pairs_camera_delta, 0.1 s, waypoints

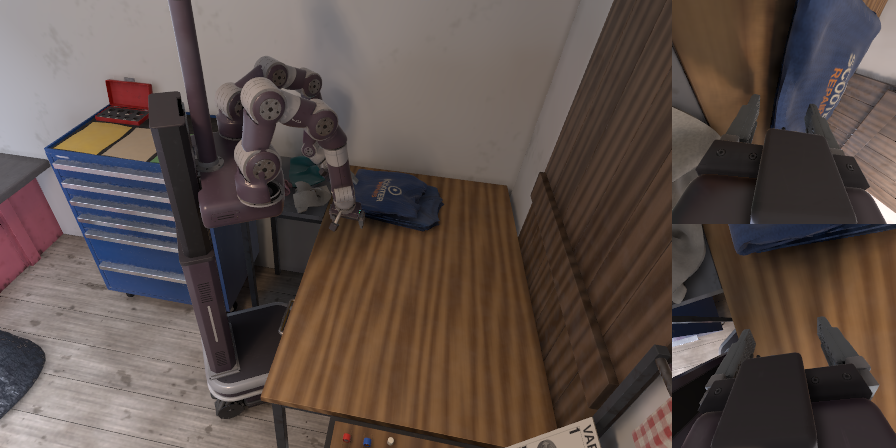R 44 -11 1534, 10 40 91, 96 21 -19, 90. L 55 -162 1786, 71 66 26, 65 -45 -61, 66. Base. Camera 1865, 3 -77 -64

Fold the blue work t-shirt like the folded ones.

R: position x=+0 y=-1 z=+0 rotation rx=-0.4 ry=-0.1 rz=+0.2 | L: position x=+12 y=+4 z=-2 rotation rx=-0.3 ry=+0.2 rz=-0.3 | base forward=-1 left=+0 turn_left=+0.0
